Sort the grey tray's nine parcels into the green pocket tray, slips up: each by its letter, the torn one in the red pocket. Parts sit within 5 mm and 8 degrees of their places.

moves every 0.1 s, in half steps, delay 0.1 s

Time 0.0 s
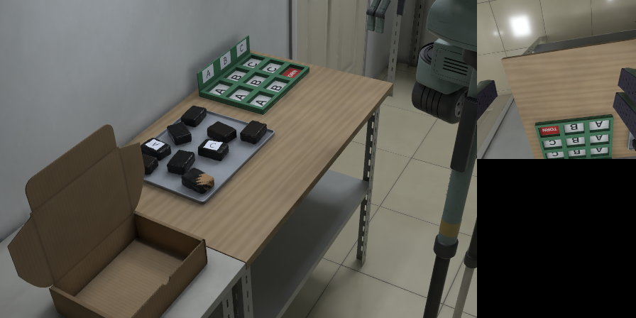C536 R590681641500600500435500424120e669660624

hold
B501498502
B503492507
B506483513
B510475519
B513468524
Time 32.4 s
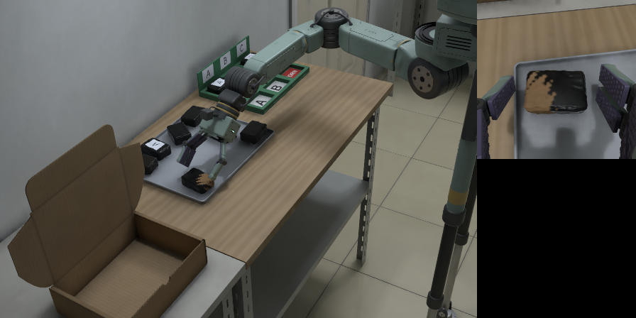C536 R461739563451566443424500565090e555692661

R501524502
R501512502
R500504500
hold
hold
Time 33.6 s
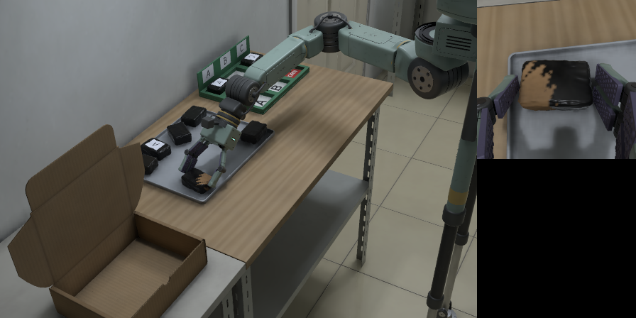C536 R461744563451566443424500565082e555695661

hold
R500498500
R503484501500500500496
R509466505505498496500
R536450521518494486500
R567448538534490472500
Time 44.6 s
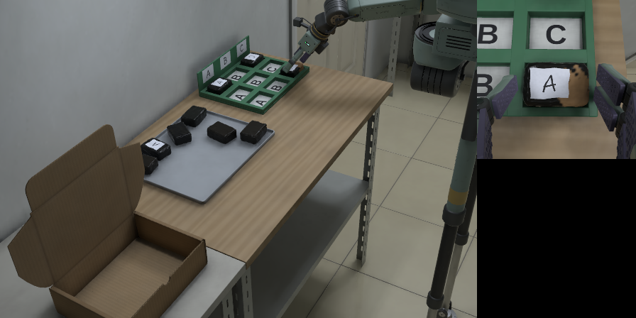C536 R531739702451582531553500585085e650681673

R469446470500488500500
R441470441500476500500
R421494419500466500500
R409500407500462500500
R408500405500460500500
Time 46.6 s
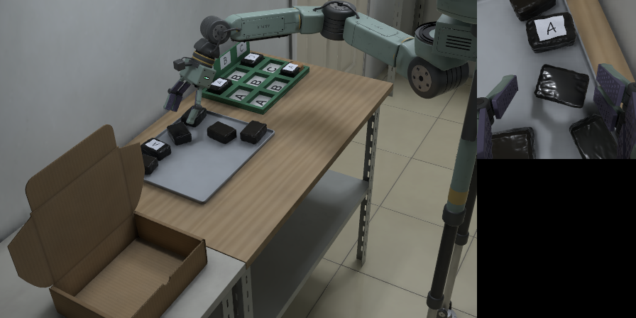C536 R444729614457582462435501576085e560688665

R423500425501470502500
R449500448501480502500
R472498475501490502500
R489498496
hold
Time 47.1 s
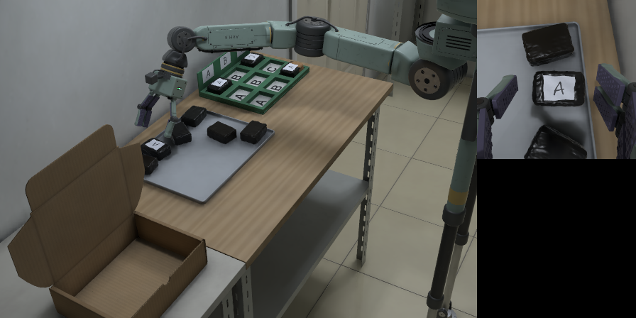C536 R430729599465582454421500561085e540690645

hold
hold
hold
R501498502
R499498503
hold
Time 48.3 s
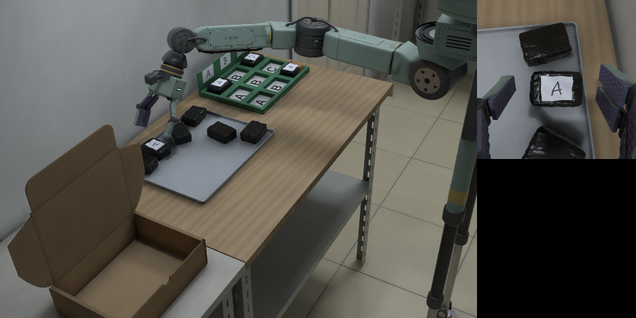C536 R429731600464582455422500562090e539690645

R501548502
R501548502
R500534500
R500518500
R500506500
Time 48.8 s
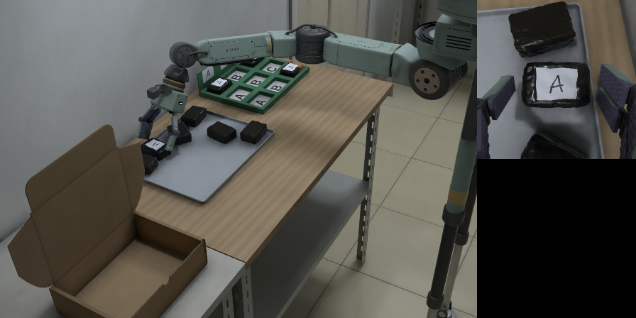C536 R430741600464582455422500562090e540696645

hold
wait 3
R499500498
hold
hold
hold
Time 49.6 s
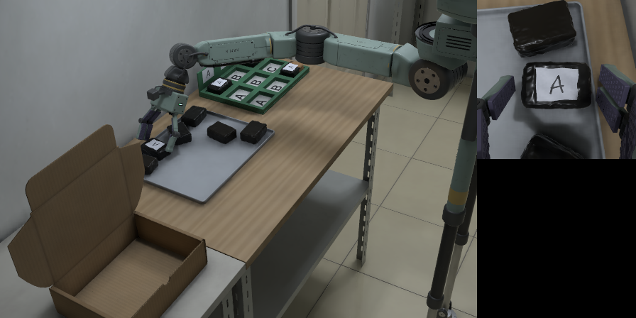C536 R429742600464582455422500562090e540696645

R500500500500500500483
hold
hold
hold
hold
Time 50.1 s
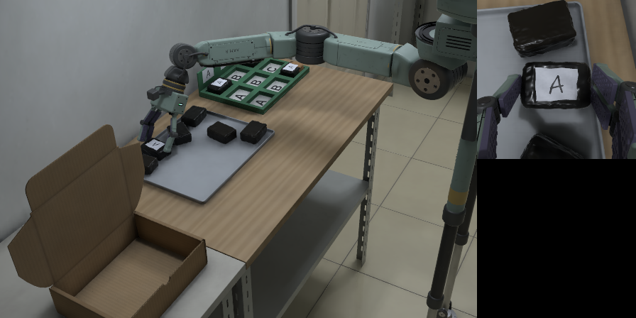C536 R429742600464582455422500562076e540696645

hold
R500496500500500500496
R500482500
R501464502
R509446509500506500500
R519440524500514500500
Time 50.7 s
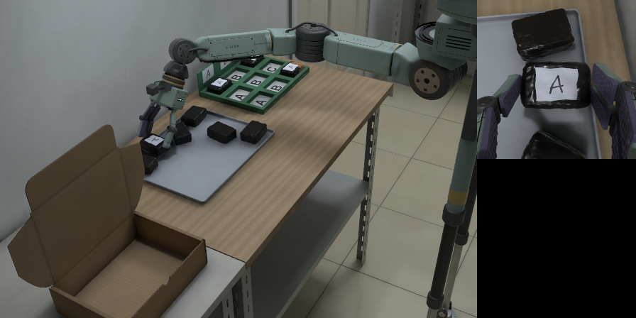C536 R430737600464582455422500562075e540694645

R544454555500532500500
R570480583500548500500
R587498602498558501500
R590502605497560499500
R590502605499562498500
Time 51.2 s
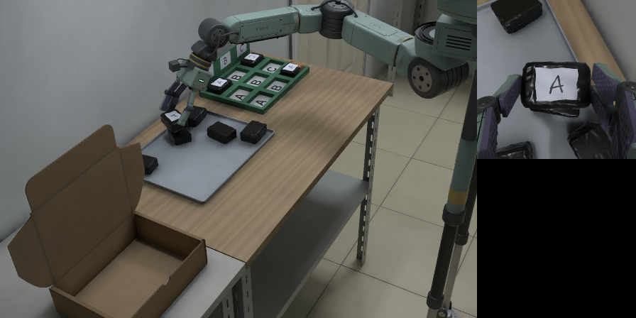C536 R445729618449581472450499587075e558686663

R587500604499562498500
R585500602499562498500
R586500606499564498500
R586500604499564498500
R584500605499564498500
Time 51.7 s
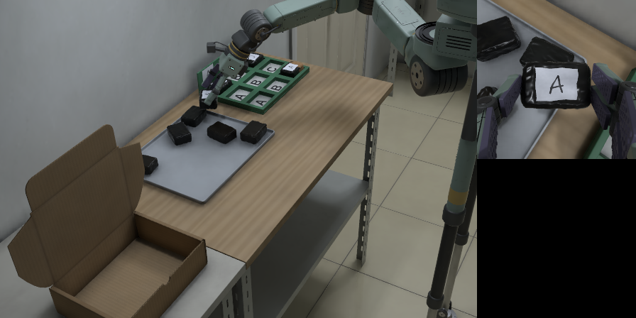C536 R468729646442581503505500600075e585674676

R581504604499562498500
R577510599501558497500
R556512572502544499500
R535514544502528499500
R516510521
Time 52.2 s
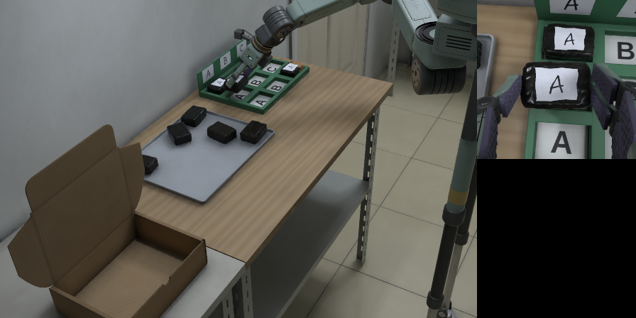C536 R486731668450581529550500587075e602667678

R503504507499504498500
hold
hold
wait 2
R502502499
R502508499
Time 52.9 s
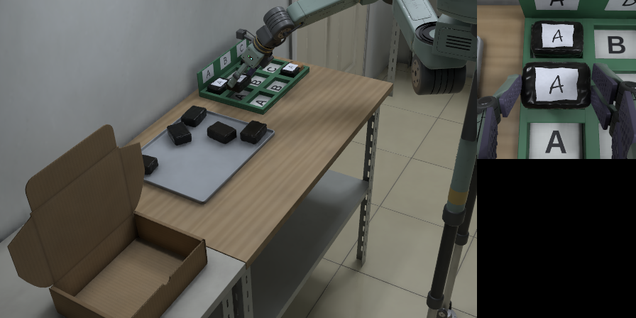C536 R487732670452582530553500585075e602667678

R500518500
R500526500
R500532500
R500532500
R500522500
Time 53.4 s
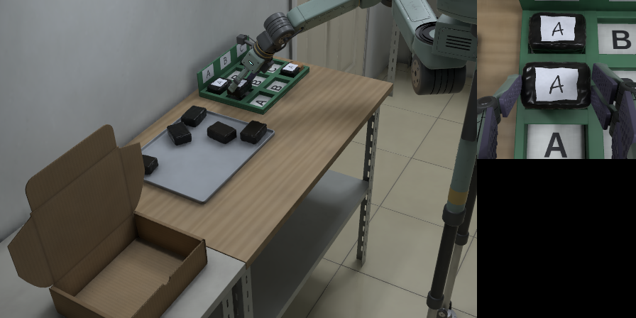C536 R488736670452582530553500585075e602670679

R500512500
hold
R500502500
hold
hold
R500500500500502500510
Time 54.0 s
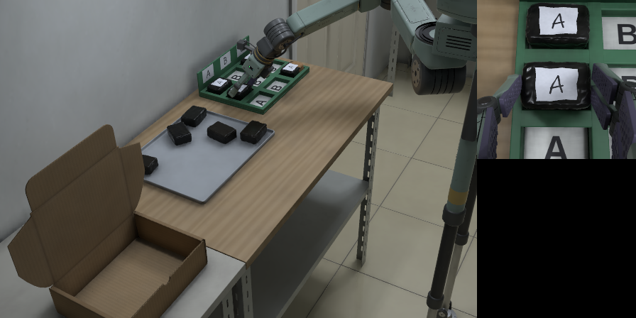C536 R488741670452582530553500585075e601672679

R500500500500502500509
hold
hold
R500496500
R500484500
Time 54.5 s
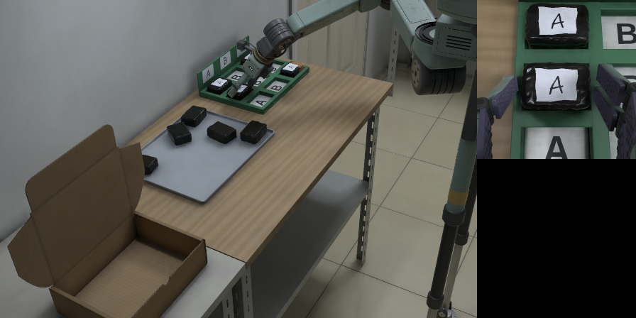C536 R488741670452582531554500584085e601672679

R500466500
R500450500
R498446496
R487464481501498502500
R469486459503496503500
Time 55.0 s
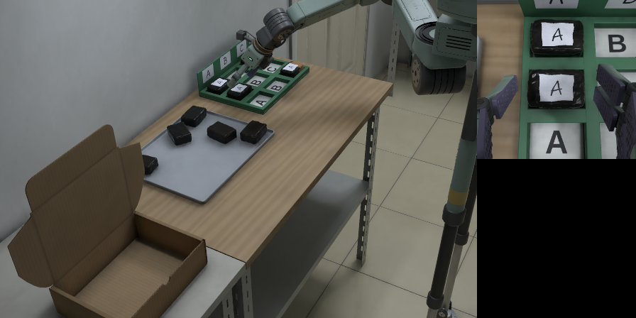C536 R487731670452582531554500584085e602667678

R446500428504494505500
R429502404506494508500
R420500389504494509500
R420500389504494509500
R419500387504494509500
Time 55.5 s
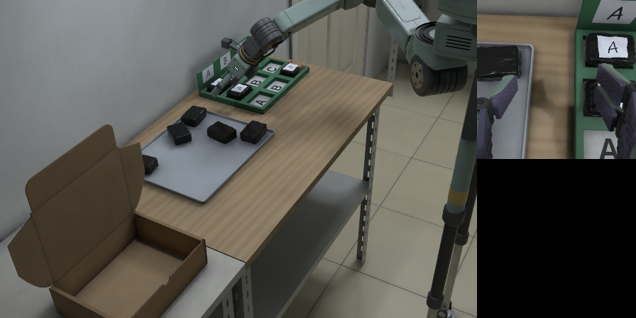C536 R475730653447579531550500586085e585667674

R419502387505492511500
R420502389505492511500e402506443
R422502392504494509500
R421498391504494509500
R420500389504492509500
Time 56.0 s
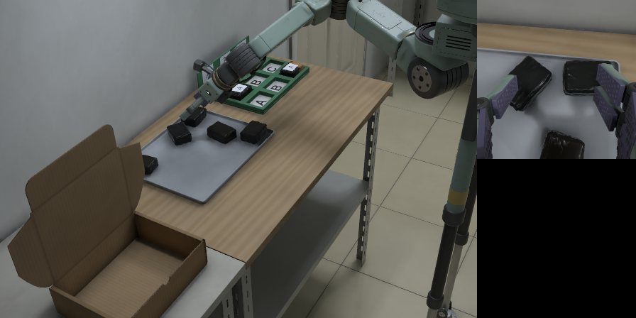C536 R452730622438572531545500589085e558670660

R420500389505492511500
R420500389505492511500
R421502391504492509500
R428502401504494509500e442518410
R446500428503494507500e460512430
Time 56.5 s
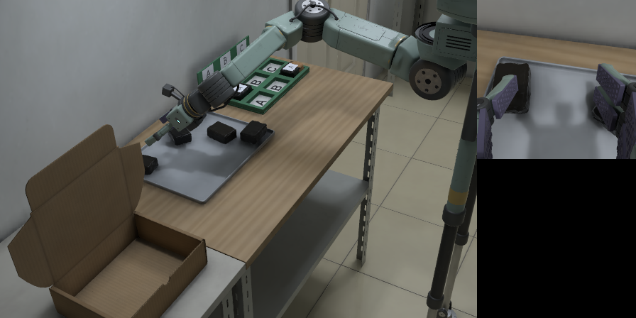C536 R431730592431566530539500592085e537676638

R466498454501496506500e480506459
R485498485
hold
hold
hold
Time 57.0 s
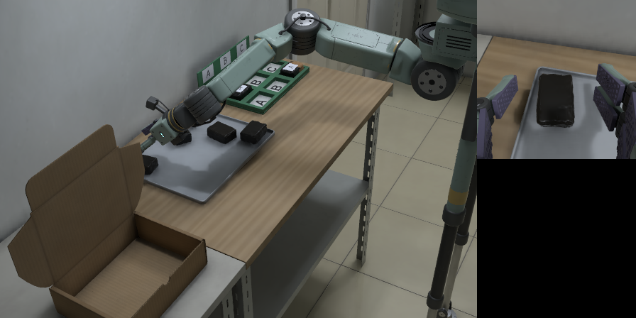C536 R423730581428563529537500593085e531678627

hold
R502506499500502500481
R503512497500504500500
R503528497500504500500
R501542497
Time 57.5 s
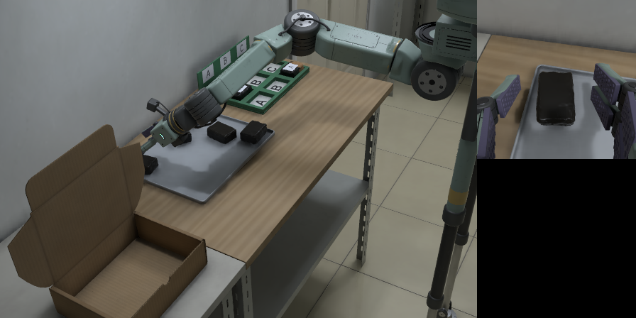C536 R424731581428563530538500592079e530678626

R502550499
R502546499
R500532500
R500518500
R500508500
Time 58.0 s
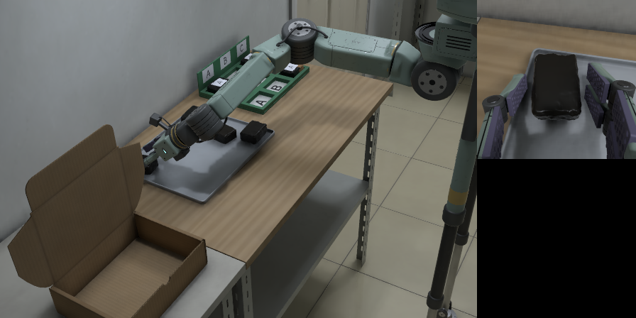C536 R424742581428563530539500592066e529684626

hold
hold
R500500500
R500500500500500500483
hold
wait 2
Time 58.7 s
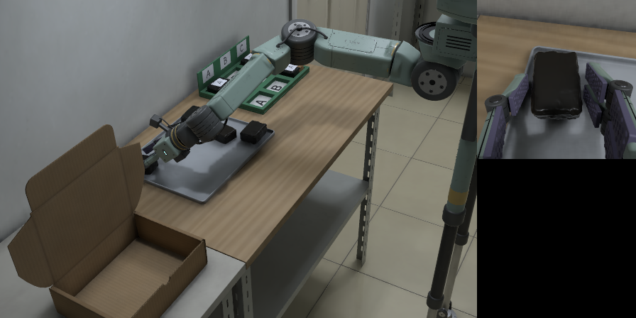C536 R424743581428563530539500592059e529684626

hold
hold
R500498500
R503484501499500498496
R510464502498496496500
R542434510495482485500
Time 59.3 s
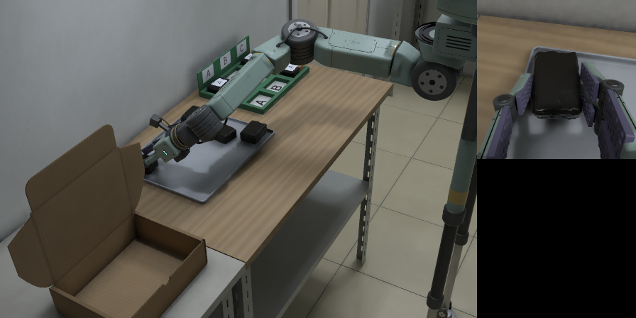C536 R424742581428563530539500592051e529684626

R576418519491468469500
R604432528489456455500
R622460529492448447500
R628484528496444443500
R633492529500442441500
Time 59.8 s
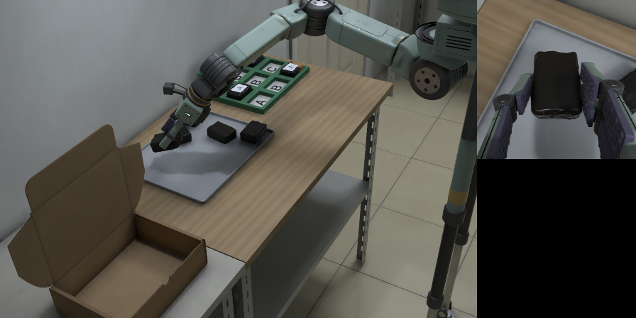C536 R444727586444583506510499599051e543671645

R630498526507442442500
R631500525514442442500
R630500521519444444500
R632500522524444446500
R634500522529442448500
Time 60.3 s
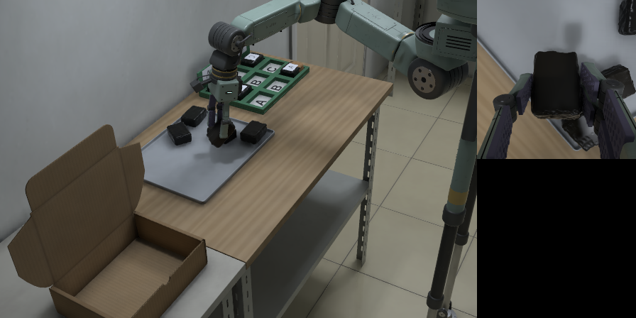C536 R478726593491600497460499592051e552668654

R631502519535444452500
R635504519541442454500
R635510519543444459500
R628526518544448465500
R616542514542452472500
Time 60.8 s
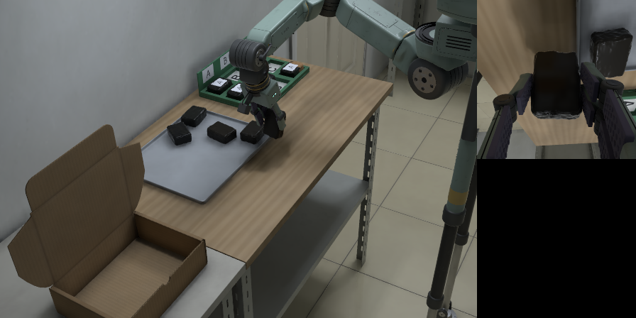C536 R513727598523591533420499560051e551662650

R577552510529468483500
R542554506516484491500e482492473
R514540502505494496500e489488481
R504520500
hold
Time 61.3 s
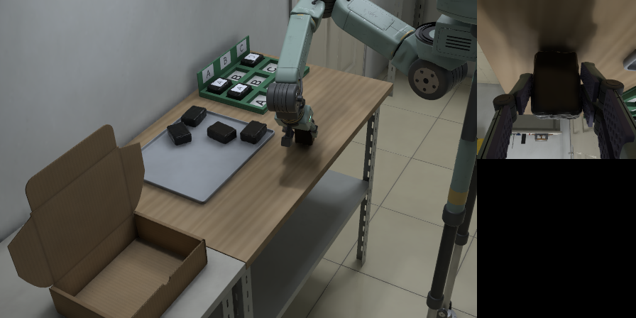C536 R530738600524577559407500538051e546660643

R500504500
hold
hold
R500500500500500500514
hold
hold
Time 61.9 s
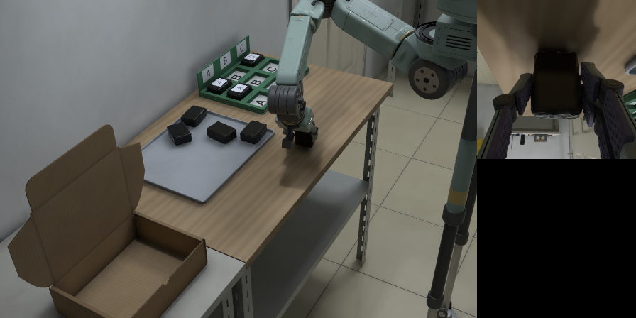C536 R530739600523578558407500537053e546660644

hold
hold
hold
R500492500498500501500
R500478500493500503500
R501456502485500506500
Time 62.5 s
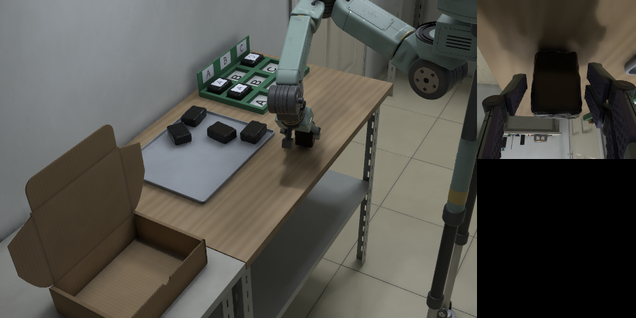C536 R530739600523578558407500537066e547660644

R502430504474500509500
R502432505467508515500
R501458506464524518500
R501484508465548520500
R500496511470576520500
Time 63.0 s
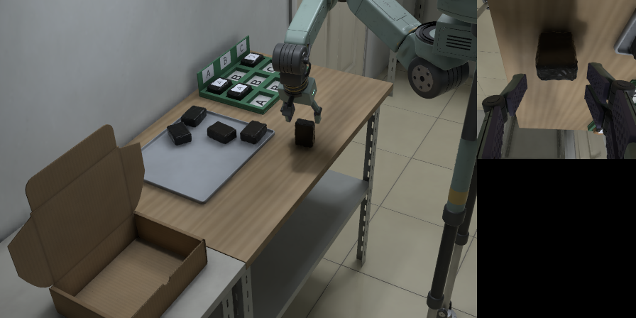C536 R531725601517591537410499544066e563654657

R502498510479594518500e558538553
R501500508490602511500e543532538
R501502506495604504500e534522527
R501500508500602500500e529518520
R501500508500604500500e537506519
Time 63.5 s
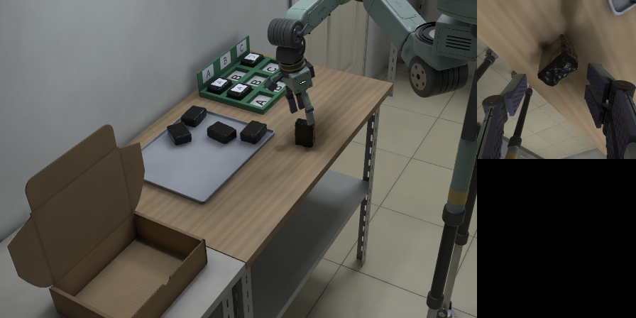C536 R531725603520598506470500595066e577660668

R501502508500604500500e539512520
R503500507500604500500e546512521
R505500507500602500500e551502517
R503500507495604493500e554518522
R504500509485602487500e562532527
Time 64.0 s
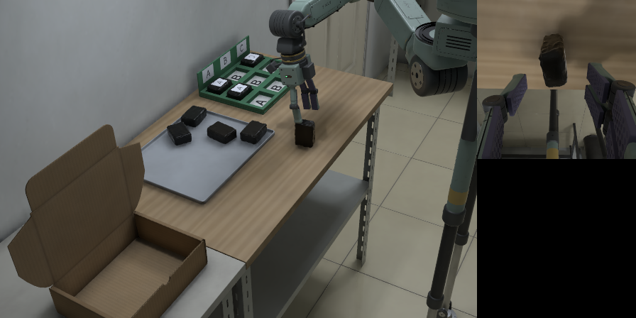C536 R532725605517598487560500580066e589662673

R503502512471604484500e585538528
R505502511459604486500e612542527
R507504510448600492500
R509508511446594502500
R509520509447574508500
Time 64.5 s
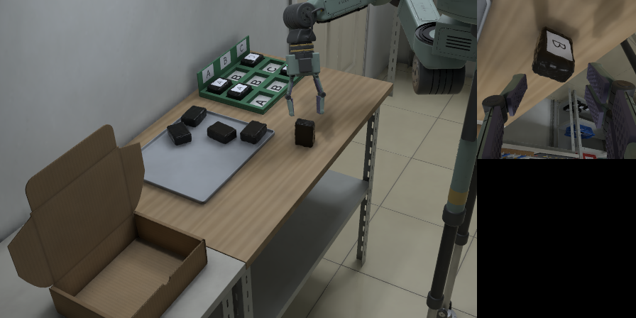C536 R533725608500587451600501500066e613673680

R507536506451544513500
R502552504458520514500
R501560502470506511500e544612485
R501552502483502505500
R502534499
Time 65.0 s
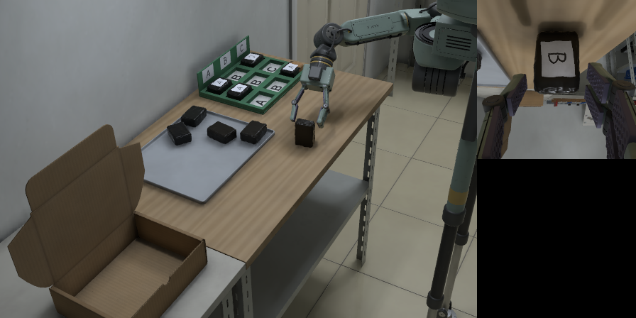C536 R534735609470560426593500462066e640700677

R501516502500500500500
hold
hold
hold
R500500500500500500483
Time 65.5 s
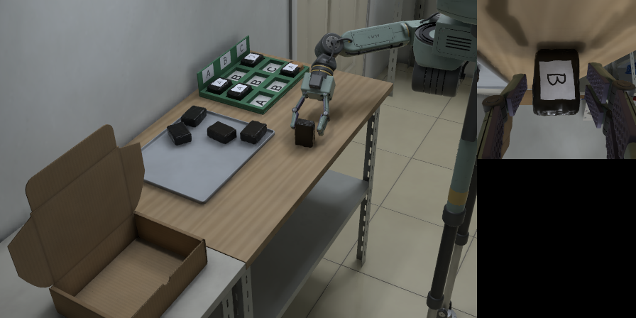C536 R534740609469557424593500462066e641705677

hold
hold
hold
hold
hold
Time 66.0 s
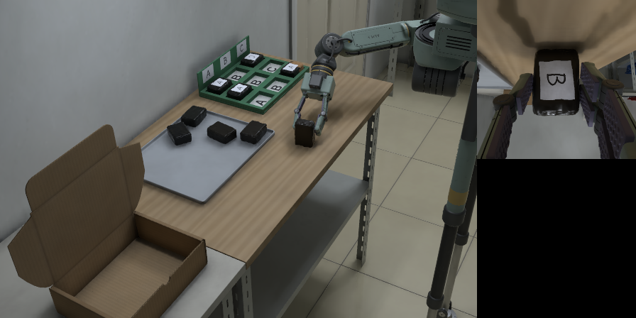C536 R534740609469557424593500462052e641705677

R500496500
R499482503502500499496
R496464511505500498500
R482452543522502490500
R467450578538504483500
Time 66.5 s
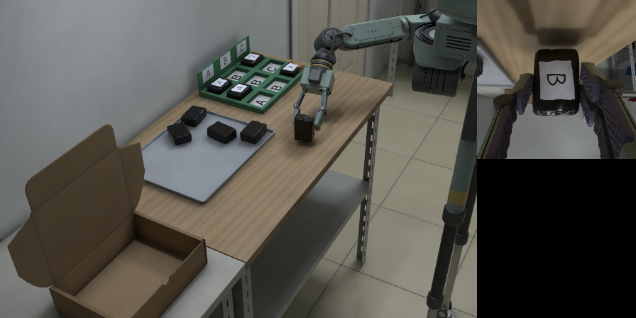C536 R534736610469559425593500462051e640702677

R454464603553506477500e432360510
R448484615560508473500e416362498
R445494623564508472500e402370486
R444496625566508471500e392408484
R441496629567508468500e380448485
